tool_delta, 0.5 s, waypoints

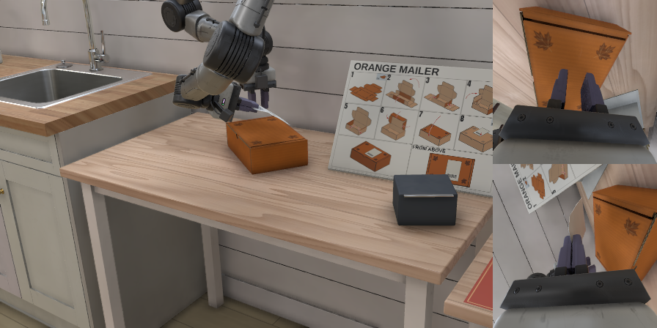R -12 434 1516, 90 35 27, -33 94 -10, 0. L 7 476 1685, 0 100 0, 96 0 28, 24. Base. Camera 1395, -2 36 93, 100 6 0

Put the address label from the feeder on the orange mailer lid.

R501500500500500500499 L499500500499500500500 B457606500
